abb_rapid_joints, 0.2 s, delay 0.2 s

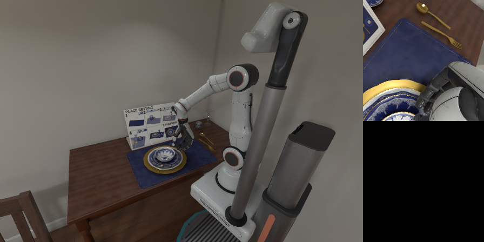R joints -1 3 128 -23 59 98, 484 21 101, 16 49 -85, -26 -81 -52, 12, tips 21 50 177, 30 83 178, 6 83 178, -17 84 173, -39 87 155. Torso joints 453. Base. Camera -213 643 770, 65 -61 -46, -67 -74 4
MoveAbsJ [-1.3,3.4,127.7,-22.9,59.1,97.7], vmax, fine, tool0;
g_MoveTo 12.0;
Set_thumb [21.3,49.9,176.5];
Set_index [29.7,83.2,178.3];
Set_middle [5.6,83.2,177.8];
Set_ring [-17.5,84.2,173.0];
Set_little [-38.6,86.6,154.7];
Set_torso [453.3];
Set_base [0.0,0.0,0.0];

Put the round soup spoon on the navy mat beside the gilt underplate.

MoveAbsJ [-1.1,3.3,127.9,-22.9,58.9,97.5], vmax, fine, tool0;
g_MoveTo 12.2;
Set_thumb [21.2,49.3,176.5];
Set_index [29.7,84.6,178.8];
Set_middle [5.4,83.3,178.2];
Set_ring [-17.5,84.3,172.9];
Set_little [-38.6,86.7,154.7];
